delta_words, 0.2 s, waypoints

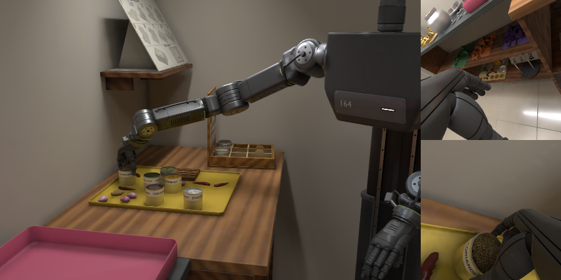R -285 468 1465, 0 100 0, -71 0 71, 43, tips 13 1 105, 13 77 105, 5 37 62, -8 33 55, -18 33 50. L 383 518 897, 0 100 -1, 86 0 51, 81, tips 13 10 103, 18 -89 104, 3 -90 105, -11 -90 102, -24 -88 86. Base. Camera 521, 0 24 97, 100 0 0

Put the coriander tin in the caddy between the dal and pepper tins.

R right 0 close 7t500504500i500494500m500500500r500500499l500500500 L right 0 B500500500
